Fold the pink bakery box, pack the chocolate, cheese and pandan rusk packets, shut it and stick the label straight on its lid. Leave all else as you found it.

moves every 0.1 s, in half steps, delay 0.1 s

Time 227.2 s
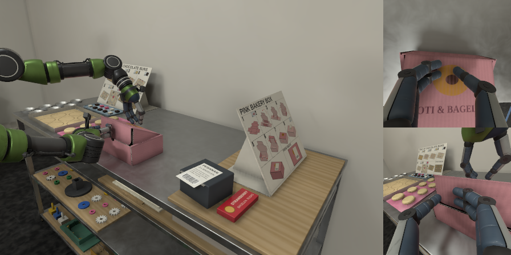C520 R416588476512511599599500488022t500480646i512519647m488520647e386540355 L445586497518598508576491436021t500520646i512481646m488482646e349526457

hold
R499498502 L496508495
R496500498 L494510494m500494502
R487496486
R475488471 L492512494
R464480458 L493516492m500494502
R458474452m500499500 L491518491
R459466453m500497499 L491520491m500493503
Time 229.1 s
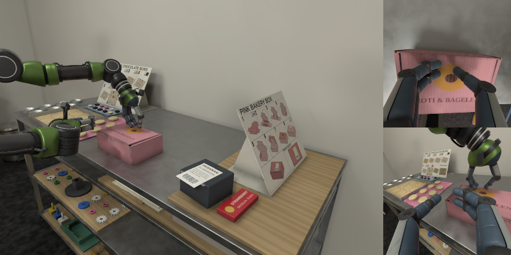C520 R405576463512511599599500488022t500480646i512519647m488519647e375539336 L444590496518598508576491436022t500520646i512481646m488481647e349527456

R497500501
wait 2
R498498499
hold
Lm500495502
L496502495
L495486493
L491468484
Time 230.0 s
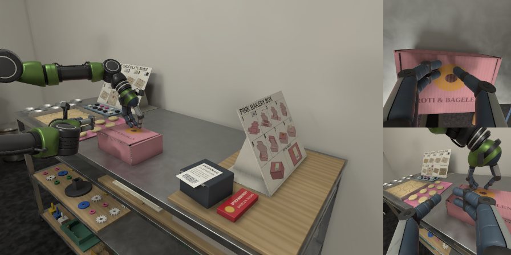C520 R405576463512511599599500488022t500480646i512519647m488519647e375539336 L444590496518598508576491436022t500520646i512481646m488480647e349527456

L481462460
L468466433m500503499
L457478411
L454486407m500504499
L464504428
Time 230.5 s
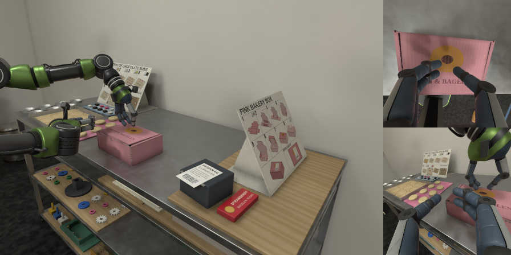C520 R405576463512511599599500488022t500480646i512519647m488519647e375539336 L439584485518598508576491436023t500520646i512481646m488479647e342532450

L476524455
L487538477
L492544489
L495532493
hold
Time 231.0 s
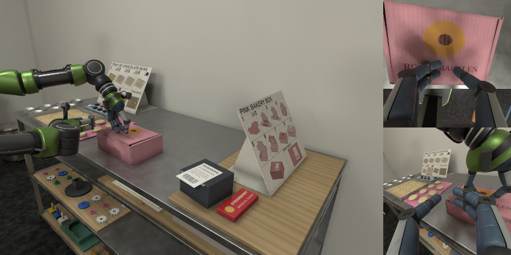C520 R405576463512511599599500488022t500480646i512519647m488519647e375539336 L435590477518598508576491436022t500520646i512481646m488481647e335535444

L497506496
hold
L498502499
hold
R518492483496500491500t500499500i500501500m500501500 L498486499t500508500i500492501m500491500
R554478454487502477500 L498460499t500511499i500489500m500486499
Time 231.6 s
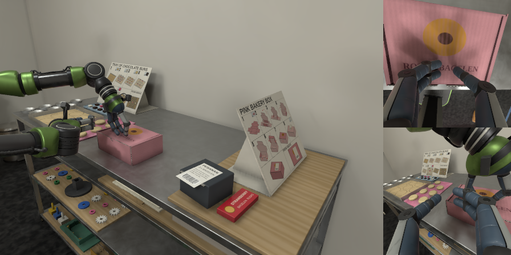C520 R405576463512511599599500488022t500480646i512519647m488519647e375539336 L435591477518598508576491436022t500520646i512481646m488481647e335535444

R590464426479506464500 L486434504501502498500i500490500
R610458409474508455500 L467416512504504497500t500505500m500495500
R616458403470508450500 L437410521508506498500
R618458402468508449500 L408408532511508497500
R618458402468510446500 L388408540513510498500m500501500
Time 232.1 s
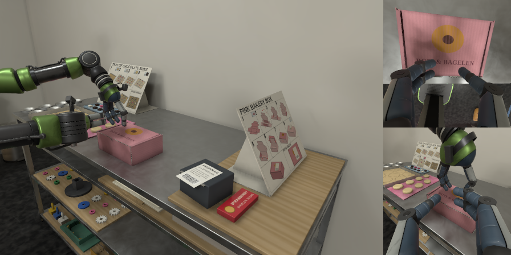C520 R422570450518520596596476487023t500479646i512520647m488520647e368538334 L431579478519598509575491434044t500531645i512470646m488469646e332536443

R618460402468510446500 L378408546514510496500
R618462402466512445500 L375408546514512496500
R617462400466512445500 L373408546515512497500
R617462397466512445500 L373408546515512497500
R615462396466512445500 L372408545515510497500
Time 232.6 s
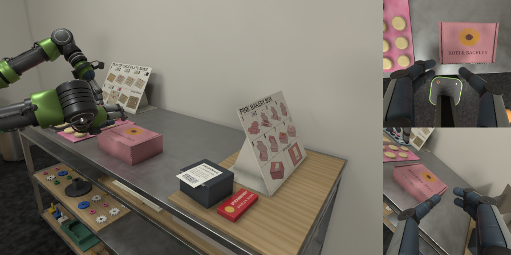C520 R446562430533531589579440491023t500479646i512520647m488520647e365538338 L407560487524596516570495428044t500531646i512470646m488470646e320539439

R613464395466512445500 L394424536513508498500
R611466394465512447500 L431452522
R609466390465512447500
R606466387464514449500
R603466385466514450500
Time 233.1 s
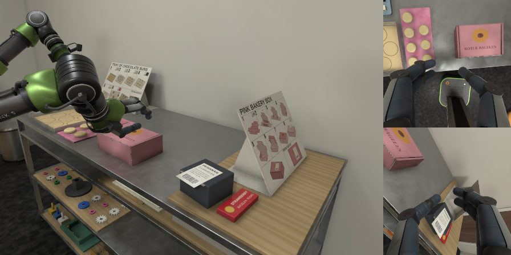C520 R470555409552535578551414504023t500479646i512520647m488520647e368539343 L389547494527594522566499425044t500531646i512470646m488470646e315540438

R600466381467516451500
R581472400472512460500
R550480436482508474500
hold
hold
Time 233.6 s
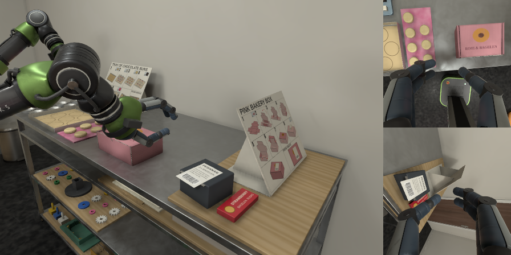C520 R489549387568531566525405520023t500479646i512520647m488520647e372540346 L389547494526594522566500425044t500531646i512470646m488470646e315540438

hold
hold
hold
hold
R499502497 L498502499
R499512497e500512500 L498512499e502512501
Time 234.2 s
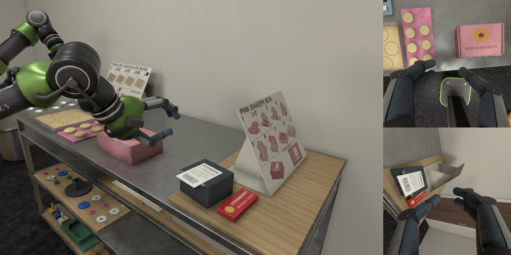C520 R490549386569531565523405521023t500479646i512520647m488520647e373540346 L389547494526594522566500425044t500531646i512470646m488470646e315540438

R498528499e500528500 L498528499e502528501
R498544499e498544499 L498544499e502544501
R498558499e496552498 L498558499e498552499
R498564499e496554500 L498564499e497556496
R498562499e498554499 L498562499e499556497
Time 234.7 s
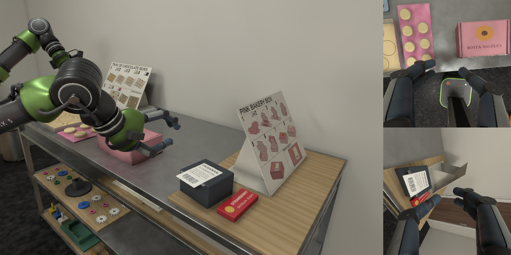C520 R490557386569531565523405521023t500479646i512520647m488520647e372545346 L389555494526594522566500425044t500531646i512470646m488470646e315545438

R498556499e498554499 L498556499e500556500
R498552499e500554500 L496554498e502554501
R498552499e500554500 L496552498e502554501
R498552499e500554500 L498552499e502554501
R498552499e500554500 L498552499e502554501
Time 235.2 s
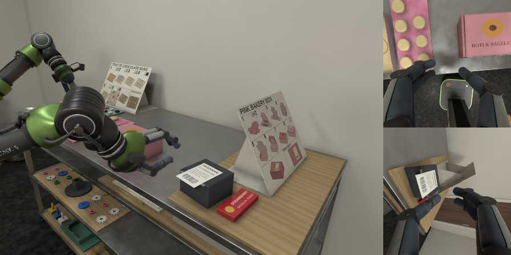C520 R490569386569531565523405521023t500479646i512520647m488520647e372557346 L388567494526594522566500425044t500531646i512470646m488470646e315556438

R498552499e500554500 L499552497e502554501
R498552499e500554500 L499552497e502554501
R498550499e500554500 L498550499e501554503
R498544499e503554499 L498544499e504554505
R498530499e504546500 L498532499e505544507
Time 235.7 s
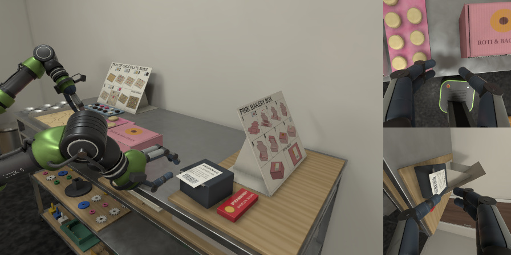C520 R490580386569531565523405521023t500479646i512520647m488520647e372568346 L389578494526594522566500425044t500531646i512470646m488470646e315567438

L498516499
hold
hold
hold
R505532503498502499500
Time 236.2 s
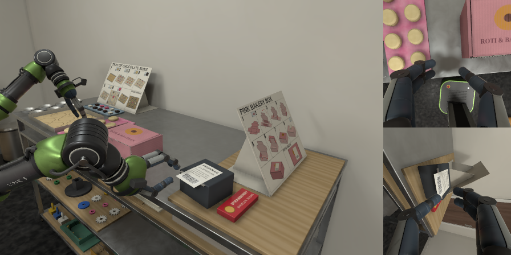C520 R490582386569531565523405521023t500479646i512520647m488520647e373573346 L389580494526594522566500425044t500531646i512470646m488470646e315573438

R513558509
R523566521
R531552528
R538532534
R538520534
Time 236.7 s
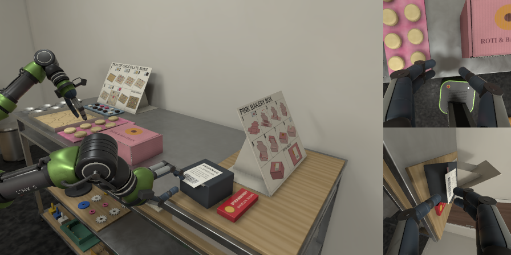C520 R494592390570531564523405521023t500479646i512520647m488520647e374573346 L389581494526594522566500425044t500531646i512470646m488470646e315573438

R529508527
hold
hold
hold
hold
Rt500506500i500495500m500495500
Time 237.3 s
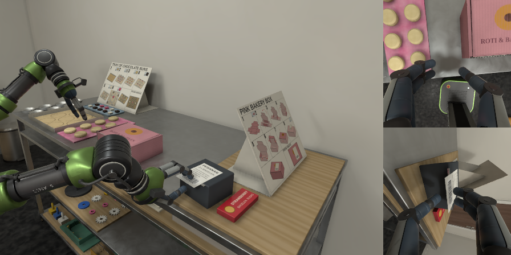C520 R498594394570531564523405521023t500479646i512520647m488520647e379574346 L389581494526594522566500425044t500531646i512470646m488470646e315573438

hold
Rt500506500i500495500m500495500
Rt500506500i500495500m500495500
Rt500506500i500495500m500495500
Rt500506500i500495500m500495500
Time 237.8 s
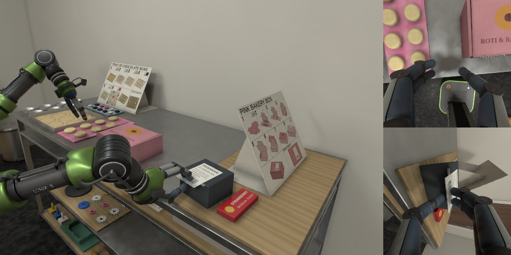C520 R498594394570531564523405521009t500487646i512513647m488514647e379574346 L389581494526594522566500425044t500531646i512470646m488470646e315573438

Rt500506500i500495500m500494500
Rt500505500i500495500m500494500
Ri500494500m500494500
Rt500506497i500496498m500496498
Rt500515491i500489494m500489494
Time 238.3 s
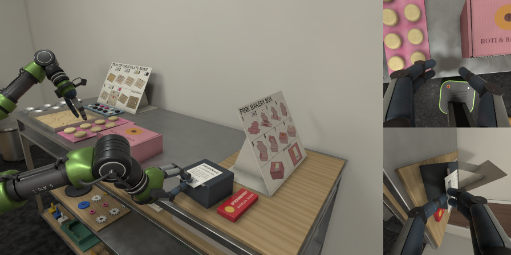C520 R498594394570531564523405521000t500493647i512508648m488508648e379574346 L389581494526594522566500425044t500531646i512470646m488470646e315573438

Rt500523485i500483490m500483490
Rt500523485i500481490m500481490
Rt500522486
Rt500521487 Lt500504500i500496500m500496500
R495490497 Lt500513500i500487500m500488500
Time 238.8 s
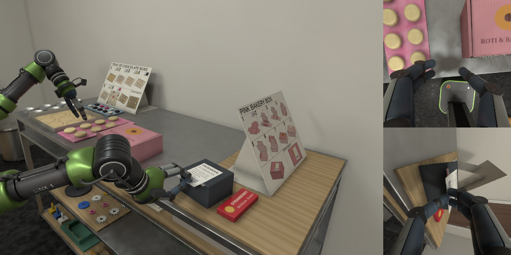C520 R499594394570531564522405521000t500496644i512508646m488508646e380574347 L389581494526594522566500425044t500531646i512470646m488470646e315573438

R493480496 Lt500516500i500484500m500485500
R492468494 Lt500512500i500488500
R489460492
R489448492
R490442493
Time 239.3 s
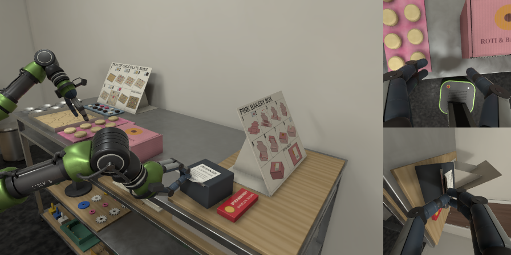C520 R497589393570531564523405521000t500497644i512508646m488508646e379574347 L389581494526594522566500425075t500547646i512455647m488455647e315573438

R492428494
R489418494t500519489m500481490
R478414511
R461424534501498498500
R439450572501496498500
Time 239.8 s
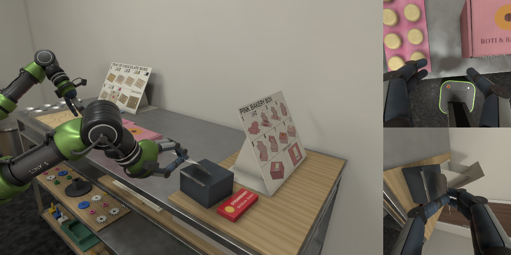C520 R495574393570531564523405521000t500496644i512508646m488508646e382574347 L389581494526594522566500425075t500547646i512455646m488455646e315573438

R420476602500494500500
R409494624500492500500
R404502632500492500500
R401504633502492501500
R401504633503492499500
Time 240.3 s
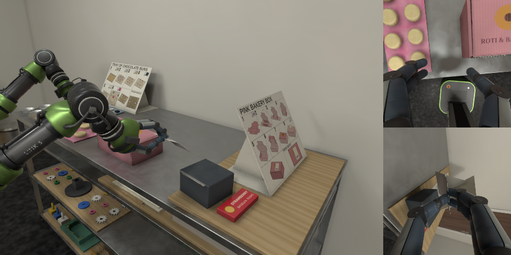C520 R479570416568531567522405522000t500496644i512508646m488508646e377574345 L388581494526594522566500425075t500547646i512455646m488455646e315573438

R402504631503492499500
R401506633500492500500
R403506634500492500500
R403506634500492500500t500518490i500481490m500480490
R403504634500492500500
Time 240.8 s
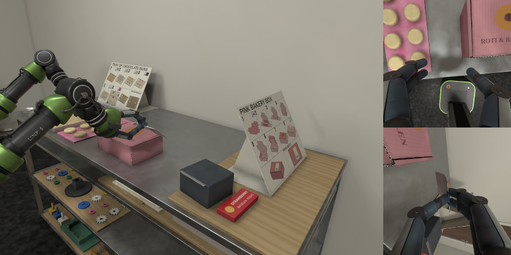C520 R459571443565531570521405523000t500496644i512508646m488508646e380574345 L389581494526594522566500425075t500547646i512455646m488455646e315573438

R401504633500490500500
R401504633
R406504624502492501500
R431502590502494501500
hold
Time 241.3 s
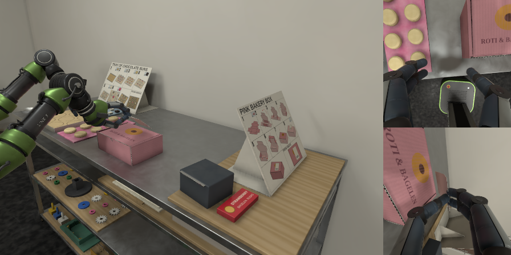C520 R440572471562531573520405524000t500496644i512508646m488508646e385573357 L388581494526594522566500425075t500547646i512455646m488455646e315573438

hold
R497498501
hold
hold
hold
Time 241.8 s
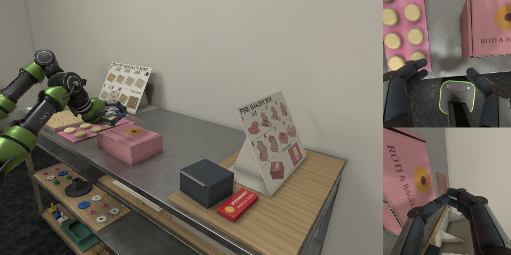C520 R437572474560531574520405524000t500496644i512508646m488508646e385573361 L388581494526594522566500425075t500547646i512455646m488455646e315573438

hold
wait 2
R503518499 L510496503522524496500t500508500i500491500m500491500
R505536503500502500500 L519494508545546492500t500517500i500483500m500483500
R505546503496502503500i500480489m500480489 L528492511561564487500t500519500i500482500m500482500
R504542502495502504500 L530492512567570486500i500487500m500487500
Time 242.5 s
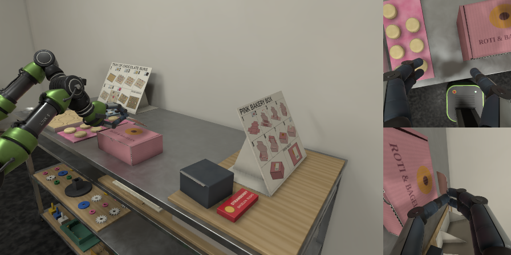C520 R437576475561531573520405524000t500496644i512508646m488508646e385573361 L390580496532589531554510416098t500558646i512443647m488443647e315573438

R496534495 L534492514568574487500
R491530488496500503500 L535490514568576487500
R488526484493500505500 L538490514566578488500
R488522484489500508500 L541490513565578489500
R491518491483500516500t500517491 L543490512562580490500
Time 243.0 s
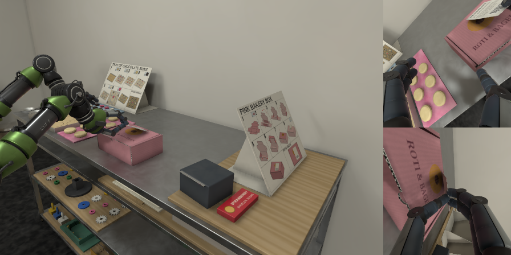C520 R436583474560536572523407527000t500496644i512507646m488508646e385573359 L398578499561566544510548413117t500568646i512434647m488434647e312574434

R496512495476500519500 L547490514561580492500
R499506497480500516500 L549488515561582492500
R501502498487500511500 L550490513560582494500
L552488512559584495500
L553488510556584496500
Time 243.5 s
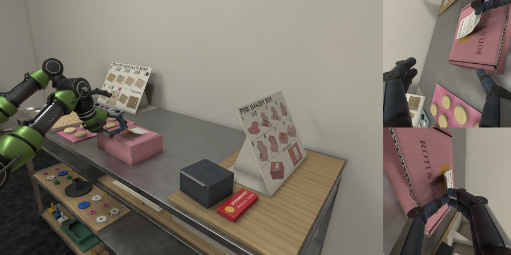C520 R436586473556550566532413538000t500496644i512507646m488507646e386572364 L409576502585546525472580447117t500568646i512434647m488434647e315573438

R499498497500500500500 L555488511556586498500
L558490511555586500500
L561490510555586500500
L562490508555586502500
L562492508554586504500
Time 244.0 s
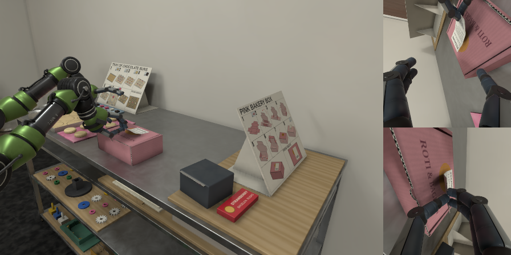C520 R436586473556550566532414539000t500496644i512507646m488507646e387572365 L421574504590542487458591505117t500568646i512434647m488434647e325570449

L562492506554586506500
L565494505553586508500
L566494504553586508500
L566496504552586510500
L567498502552586512500
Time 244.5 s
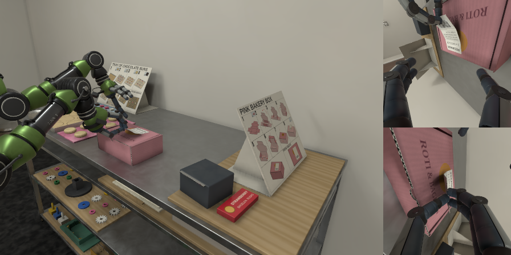C520 R436586473556550566532414539000t500496644i512507646m488507646e387572365 L434573505569557455475577559117t500568646i512434647m488434647e341562462

L568500500552586517500
L567502497551586518500
L568504496550586520500
Ri500480489m500479488 L567506493552584521500
L567508493551584523500
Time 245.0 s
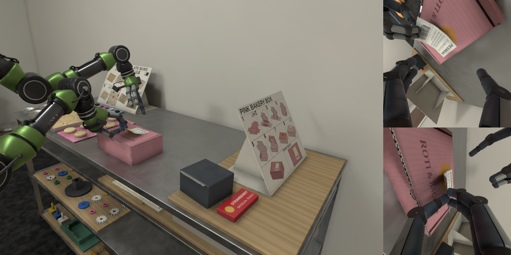C520 R436586473556550566532414539000t500496644i512507646m488507646e387572365 L447575505530581449514550586117t500568646i512434647m488434647e360548469

L566510490552584526500
L565512489551584527500
L561514487548578528500
L543510491537556520500
hold
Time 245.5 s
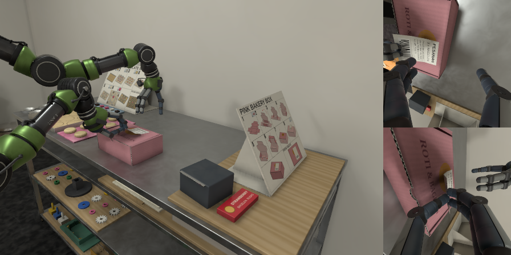C520 R436586473556550566532414539000t500496644i512507646m488507646e387572365 L460578504489596474557527578117t500568646i512434647m488434647e378531466

hold
Rt500516492
L496498498500500500500
hold
L499498497
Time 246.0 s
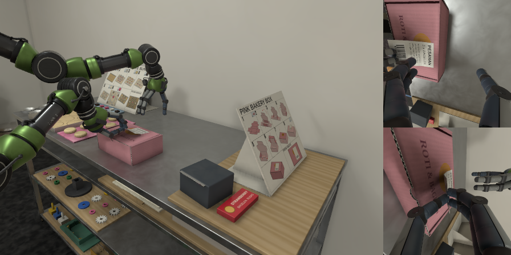C520 R436586473556550566532414539000t500496644i512507646m488507646e387572365 L462578504484597482563524574117t500568646i512434647m488434647e381528464

hold
hold
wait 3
R496498500 L496500498
hold
L496498500
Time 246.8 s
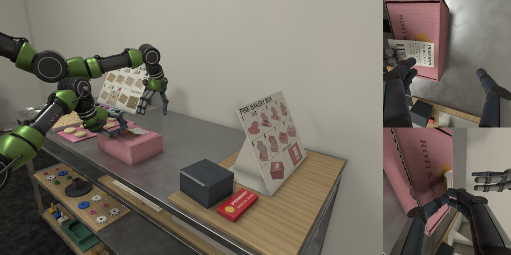C520 R436586473556550566532414539000t500496644i512507646m488507646e387572365 L462578504484597481562524574117t500568646i512434647m488434647e382528464

hold
hold
hold
L495530493
L492558489
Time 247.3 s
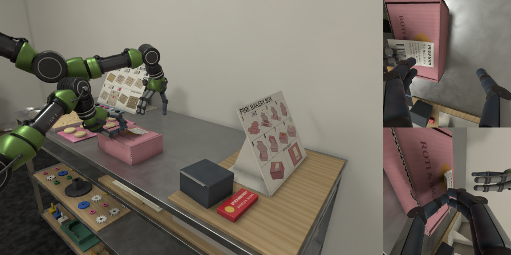C520 R435586473556550566532414539000t500496644i512507646m488507646e386572365 L462579504484597481562524574117t500568646i512434647m488434647e381528464

L490574485
L489568487
L491556491
L493546492
L496538495
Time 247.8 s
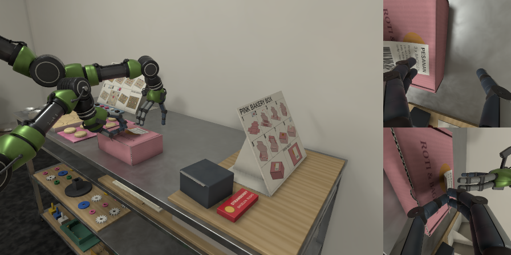C520 R435586473556550566532414539000t500496644i512507646m488507646e386572365 L460591502484597481562525574117t500568646i512434647m488434647e380531463

L496532495
L496520498
hold
Li500501500m500501500
Ri500479488 Li500502500
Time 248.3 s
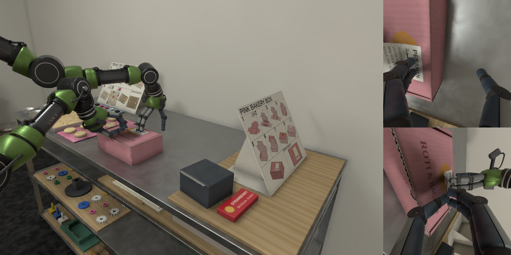C520 R435586473556550566532413539000t500496644i512507646m488507646e386572365 L460597502484597481562525574118t500568646i512433646m488433646e380532463

Lm500502500
hold
Rt500508497i500489495m500489495 Li500503501m500503501
Rt500501500i500500501m500499500 Lm500503501
Rt500498500i500502500m500501500
Rt500497500i500503500m500503500 Li500503501m500503501
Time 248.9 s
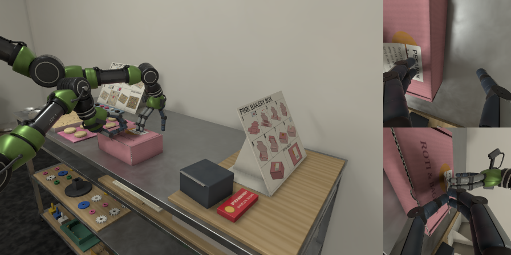C520 R435586473556550566532413538000t500495645i512508646m488508646e386572365 L460597502484597481562525574118t500568646i512433646m488433646e380531463

Rt500496499i500503499m500504499
Rt500492500i500506500m500506500
Rt500490501i500504500 Li500504501m500504501
Rt500490501i500503500
Rt500493501
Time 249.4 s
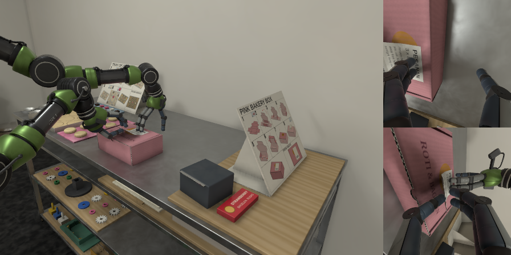C520 R435586473556550566532413539009t500487645i512513646m488514646e386572365 L460597502484597481562525574118t500568646i512433646m488433646e380531463

hold
hold
Lm500504502
Li500504502
Rt500501500
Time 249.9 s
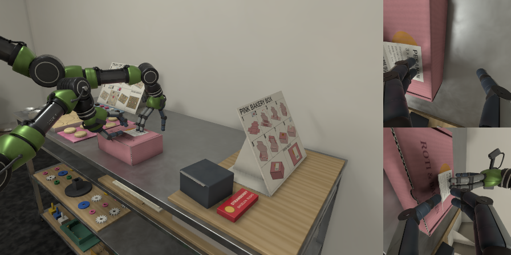C520 R435586473556550566532413539017t500480645i512514646m488515646e386572365 L460597502484597481562525574117t500568646i512433646m488433646e380531463

Rt500502500
Li500505501m500505501
Rt500502500
Rt500502500
hold
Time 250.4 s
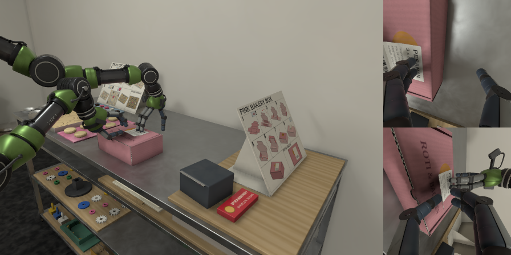C520 R435586473556550566532413539015t500482645i512514646m488515646e386572365 L460596502484597481562525574117t500568646i512434647m488434647e380531463

Rt500502500 L497508501
L497514501
L497518501
L498520499
L496522498
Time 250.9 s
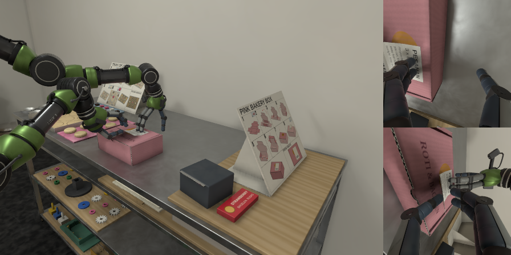C520 R435586473556550566532413538013t500485645i512514646m488515646e387572365 L460597502483597480562526574118t500568646i512433646m488433646e380530463

L496524498i500507502m500507502
Lm500508502
Rt500499501 Li500509503
Lm500510503
Li500510503
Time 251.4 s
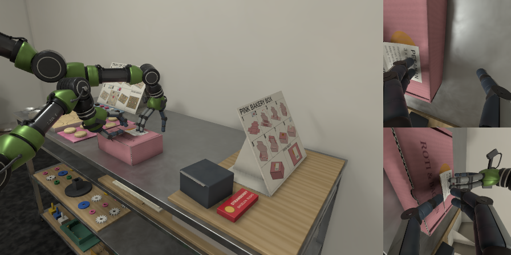C520 R435586473556550566532413538013t500485646i512514646m488515646e387572365 L460598502482596479562527574120t500568646i512431645m488431645e382528464

Li500511503m500511503
Lm500512503
R499498497 L495522497i500512504
R495500493t500500499 L495524497i500512504m500513504
R492500489 L496528498i500513504
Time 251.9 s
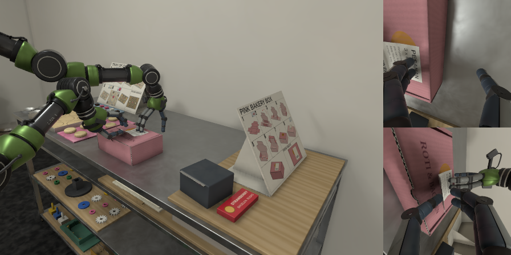C520 R435585473556550566532413538014t500484646i512514646m488515646e387572365 L460598502482596479562528574119t500568646i512431645m488431645e382527464

R489500487 Lm500513504
R487498486 Li500514504m500514504
R486498483t500502499 L495528497i500515504m500515504
R484496483 L495526497508500493500i500517504m500517504
R484498483 L496528498i500518504m500518504
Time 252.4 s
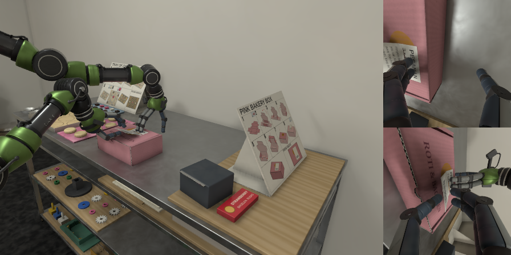C520 R433586471556550566532413538015t500483646i512514646m488515646e386572362 L460598502482596478562529573121t500568646i512429645m488430645e382526465

R486500483 Li500519504m500518504
R484500480 L498530499m500519504
R481498476 Li500519505
R479498475 Li500520505m500520505
R480498478 Li500521505
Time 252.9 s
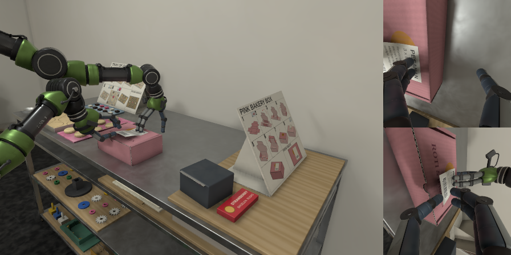C520 R430585466556550566532413538013t500484645i512514646m488515646e384573358 L460598502482596477562529573120t500568646i512430645m488431645e382526465

Lm500521505
Li500522505
Lm500522505
R500500500 Li500523505
Lm500523505
